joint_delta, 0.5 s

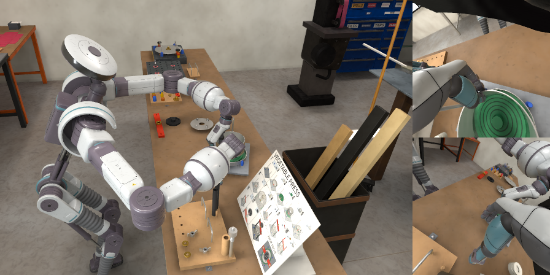R joints 94 72 -64 108 115 -76 -59, 606 -327 113, 0 -1 -100, -1 100 -1, 107, tips 21 -6 153, 30 121 155, 6 121 154. L joints 114 13 -88 81 104 -92 -93, 707 -98 81, 31 11 -95, 89 31 33, 0, tips 22 -51 152, 30 -67 155, 6 -67 154. Torso joints 432. Base. Camera 163 -1484 1107, 27 80 -54, 95 -31 3

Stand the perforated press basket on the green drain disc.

R498500499500500502499499t500501500i500500500m500500500 L493502499509483506505500t504467484i499524488m501510495 T502 B500500500
